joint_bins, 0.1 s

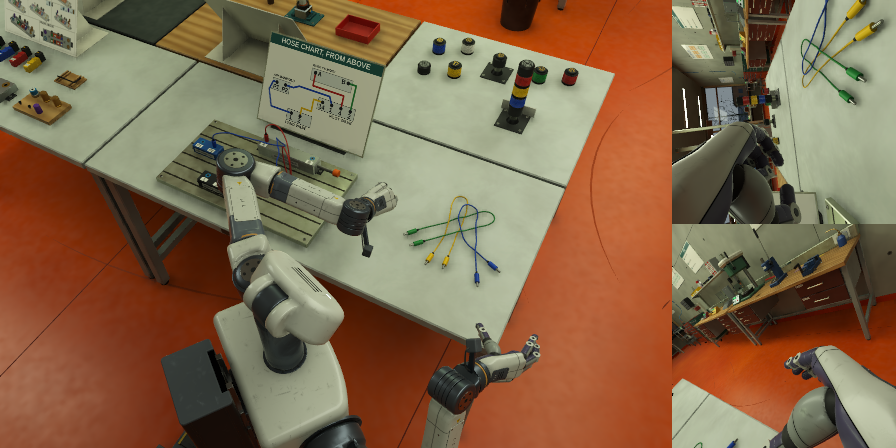R joints 22 9 -21 140 0 -88 95, 520 -82 235, 58 72 -38, 76 -65 -6, 96, tips 15 -12 123, 21 106 124, 4 106 125, -13 107 122, -28 104 102. L joints 96 83 -106 133 23 -84 34, 474 452 153, 12 76 -64, -99 13 -3, 12, tips 17 -28 107, 17 -66 108, 7 -43 74, -10 -40 66, -22 -39 60. Torso joints 630. Base. Camera -35 -487 1400, 24 57 -78, 90 -42 -4

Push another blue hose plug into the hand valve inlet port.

128 128 128 128 128 128 128 255 128 128 128 128 128 128 128 128 128 128 128 128 128 128 128 128 120 130 125 135 125 130 32 128 128 128 128 128 128 128 128 128 128 128 128 128 128 128 128 128 128 128
